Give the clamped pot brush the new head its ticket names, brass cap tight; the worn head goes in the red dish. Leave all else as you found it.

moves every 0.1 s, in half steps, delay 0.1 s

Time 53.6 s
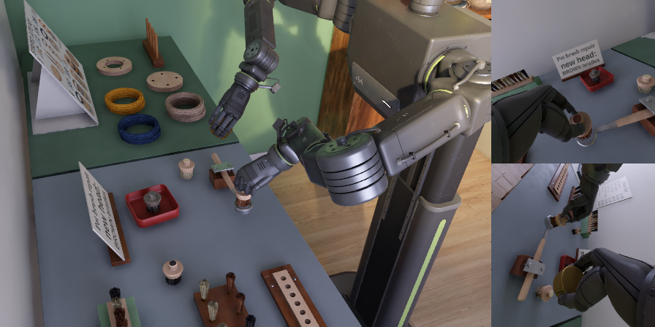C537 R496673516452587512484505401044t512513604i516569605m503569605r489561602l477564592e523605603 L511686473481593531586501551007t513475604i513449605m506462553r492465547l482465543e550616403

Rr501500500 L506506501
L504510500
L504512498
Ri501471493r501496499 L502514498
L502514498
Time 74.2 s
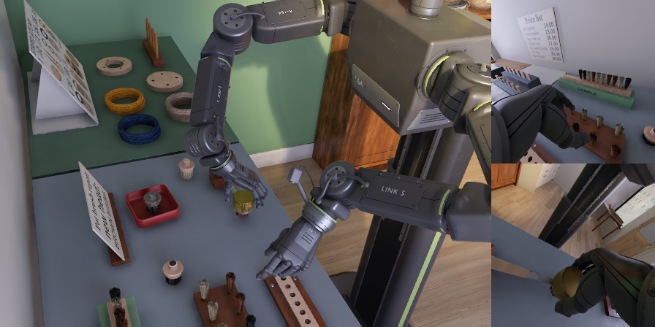C537 R511697474500600499597501523059t513503604i517575605m504575605r489575602l477576591e502613524 L520669399448584517529499596029t513489604i513432605m505464562r491466555l482467550e604606371

R502498502502362502500l500499500e551442372
R500496502502362502500l500501500
R498496504502364502500
R497498506502364502500
R497498506502362502500e521476466
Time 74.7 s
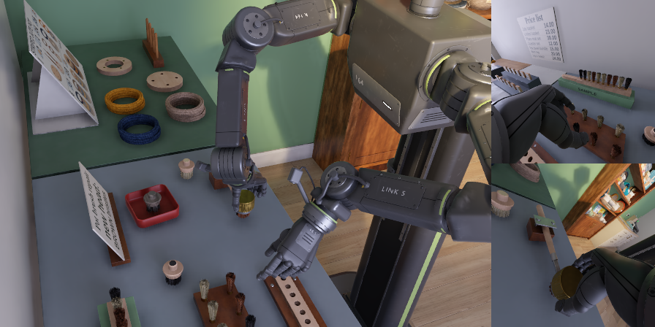C537 R511697474500600499532501595058t513504604i517575606m504575605r489575602l477575592e511604505 L520669399448584517529499596029t513489604i513432605m505464562r491466555l482467550e604606371

R500500504502362502500e509482487
R500498502502362502500e495490508
R502498500500364502500e483494526
R502498500500364500500e476502538
R504500500500364500500e466506557
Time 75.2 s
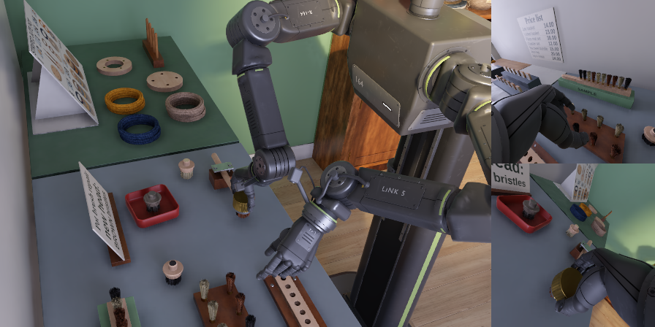C537 R511697474500600500436500577058t513504604i517575606m504575605r489575602l477576591e510601507 L520669399448584517529499596029t513489604i513432605m505464562r491466555l482467550e604606371

R504498500498364500500e468502561
R504498500498364502500
R504500502498364500500e466488581
R504498502500362500500e459508614
R504500504500362498500e457532647
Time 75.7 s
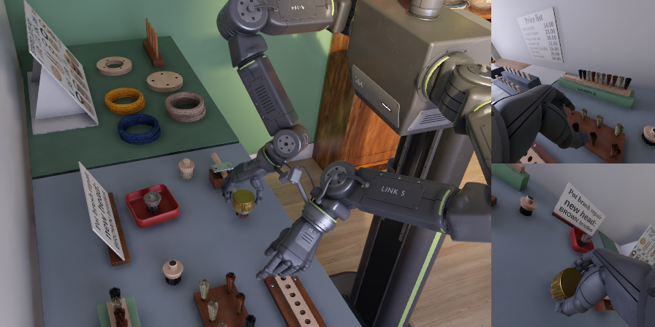C537 R511697473500600500401500487058t513504604i517575606m504575605r489575602l477576591e503600522 L520669399448584517529499596029t513489604i513432605m505464562r491466555l482467550e604606371

R501500506498364500500e466536657
R501500508498364500500e480528647
R499500508498364500500e492518624
R499500506498362500500e499492576
R500498504496376500500e502468522
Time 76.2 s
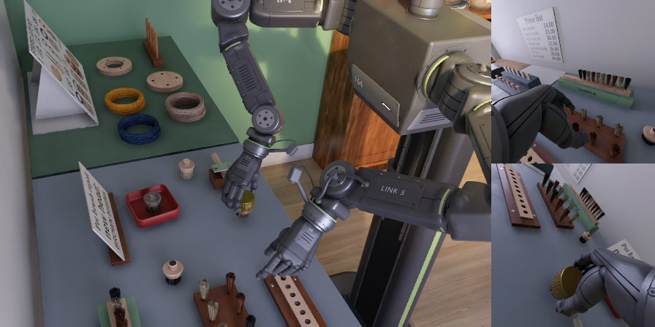C537 R512697474500600502459502409058t513504604i517575606m504575605r489575602l477576591e499604549 L519669400448584517529499596029t513489604i513432605m505464562r491466555l482467550e605606371

R498494500496416500500 Le498498500
hold
R500496500498488498500
hold
hold
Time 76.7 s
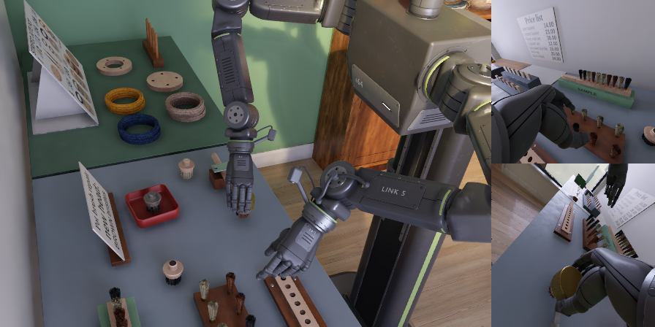C537 R511697474499600500505500400058t513504604i517575606m504575605r489575602l477576591e499600548 L520669399448584517529499596029t513489604i513432605m505464562r491466555l482467550e604606371

hold
hold
Rt500505500i500497500m500496500r500496500l500496500e499504506
R502498502500502500500t500511500i500492500m500490500r500491500l500490500
Rt500513500i500489500m500488500r500488500l500489500
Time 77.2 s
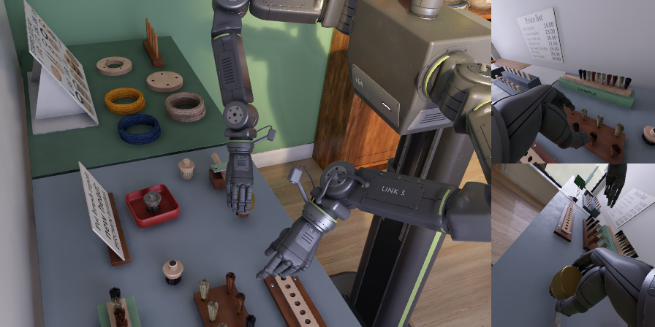C537 R511697474500600500504500400055t513506604i517574606m504573605r489573602l477573592e499600549 L520669399448584517529499596029t513489604i513432605m505464562r491466555l482467550e604606371

R502500502500504500500t500508500i500489500m500488500r500488500e499510508
R502500502500506500500t500508500i500497500m500498500r500497500l499500499e500520516
R502500502500512500500t502527494i500488498m500495498
R502500504500526500500t504543485i499480496m500491497l500502500e504552543
R502500502500544500500t506546481i499476494m500487496
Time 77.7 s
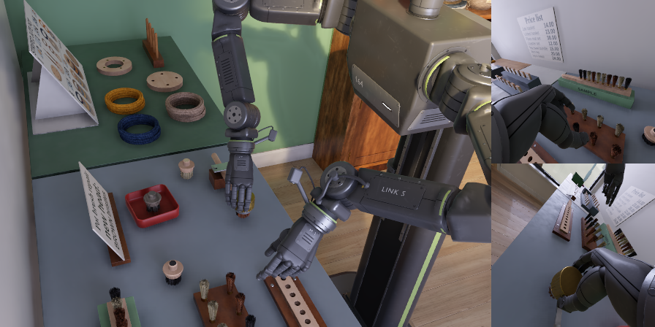C537 R511697474500600500499500400045t512511604i518569606m503568605r489564602l477566592e499605553 L520669399448584517529499596029t513489604i513432605m505464562r491466555l482467550e605607371

R502500502500576500500t506546480i499474493m501484496l500499500
R500500500500602500500i499473493r500497500l500497500
R500500500498622502500t506545481i499472493m501483496
R500500500498628502500e518588464
R500500498498626502500e504544422
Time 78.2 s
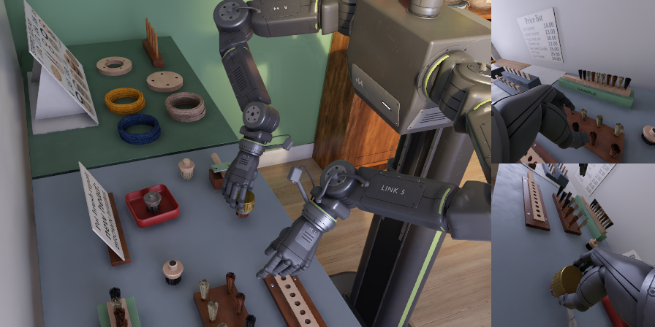C537 R512697474500600501440501420044t512513604i519569605m503569605r489562602l477564592e502626558 L520669400448584516529499596029t513489604i513432605m505464562r491466555l482467550e604606371

R502500496498618500500e484448356
R502500496500618500500e488370298
R498500500502622502500t508545480r501496499e511346282
R496498504504628504500t510544480m502481495r501494498e541376305 Le498498500
R496498504504632504500e553420348
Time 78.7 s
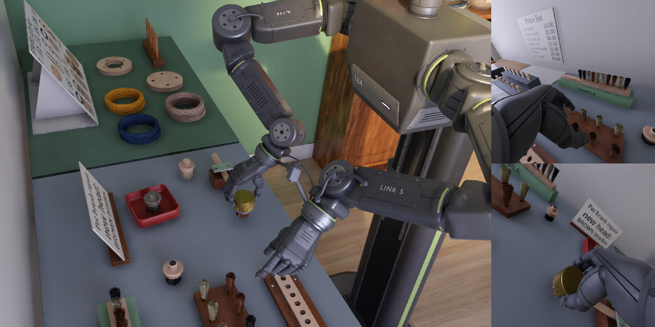C537 R512697473502600499400502495043t510513604i519569605m503569605r489561602l477563592e503607522 L519669400448584516529500596029t513489604i513432605m505464562r491466555l482467550e604606371

R496498504502632504500t509545480i498472493m501483496r500498499e551454388 L502498502
R496498504500632502500e542478422
R496498504500630502500e534492443
R496498502500630502500e526500458
R496498502500630502500e519508470
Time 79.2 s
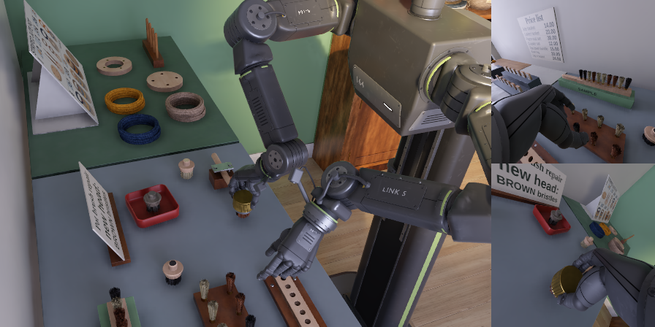C537 R512697474500600500439500579043t514512605i518569605m503568605r489559601l477563592e511601505 L520669399448584517529499596029t513489604i513432605m505464562r491466555l482467550e604606371

R498500504500630500500e512508483
R498500504500630500500e502514498
R498498504500630500500
R498498504500630500500
R497498506500628500500e466538559
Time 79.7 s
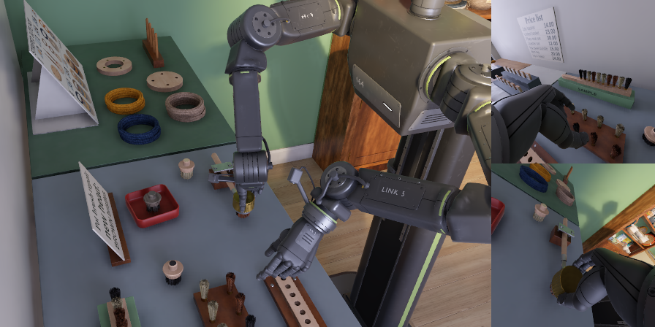C537 R511697473500600499528501596043t514512605i518569605m503568605r489559601l477563592e510604506 L520669399448584517529499596029t513489604i513432605m505464562r491466555l482467550e604606371

R499498506500600500500
R499498506502558500500t504546480r500500501e482524538
hold
hold
Rr500502500
